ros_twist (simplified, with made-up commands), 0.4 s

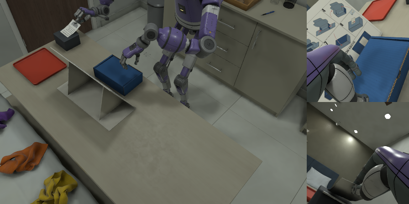R 516 -459 115, 90 -4 -43, 42 -2 90, 0, tips 15 41 124, 17 51 125, 7 43 70, -10 40 62. L 570 70 137, 0 0 -100, -84 54 0, 40, tips 15 -19 124, 21 -75 125, 4 -75 125, -12 -75 122. Base. Camera 1312 853 1121, -49 -41 -77, -66 75 3

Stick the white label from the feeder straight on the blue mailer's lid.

right_twist: {linear: {x: -0.057, y: 0.004, z: 0.121}, angular: {x: 0.00, y: 0.00, z: 0.00}}
right_gripper: {position: 0.000}
right_thumb: {thumb_x: 0.000, thumb_y: 0.000, thumb_z: 0.000}
right_index: {index_x: 0.000, index_y: 0.000, index_z: 0.000}
right_middle: {middle_x: 0.000, middle_y: 0.000, middle_z: -0.009}
right_ring: {ring_x: 0.000, ring_y: 0.003, ring_z: -0.009}
left_twist: {linear: {x: 0.000, y: 0.000, z: 0.000}, angular: {x: 0.00, y: 0.00, z: 0.00}}
left_gripper: {position: 0.040}
left_thumb: {thumb_x: 0.000, thumb_y: 0.000, thumb_z: 0.000}
left_index: {index_x: 0.000, index_y: 0.000, index_z: 0.000}
left_middle: {middle_x: 0.000, middle_y: 0.000, middle_z: 0.000}
left_ring: {ring_x: 0.000, ring_y: 0.000, ring_z: 0.000}
cmd_vel: {linear: {x: 0.000, y: 0.000}, angular: {z: 0.000}}
